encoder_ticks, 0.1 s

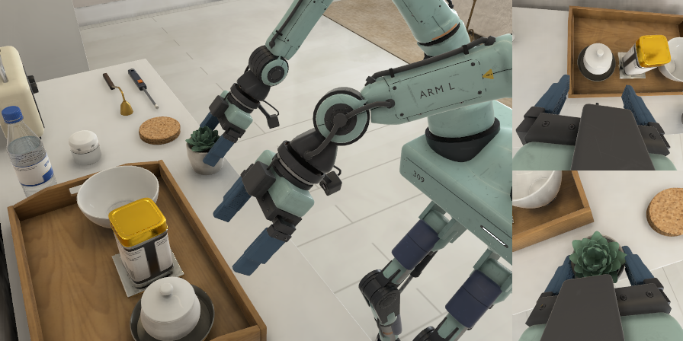R joints -6 19 -27 113 -22 -4 8, 450 -348 53, 63 -11 -77, -17 -99 0, 82. L joints -22 33 2 81 -51 33 40, 557 21 174, 63 -11 -77, -18 -98 0, 94. Torso joints 277. Camera 740 427 655, -37 -68 -63, -88 47 0
1983,2263,1740,3336,1799,2000,2142,82,1796,2419,2070,2975,1469,2422,2499,94,277

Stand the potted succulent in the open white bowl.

1977,2252,1738,3335,1798,2012,2141,72,1796,2419,2070,2975,1469,2421,2500,94,277
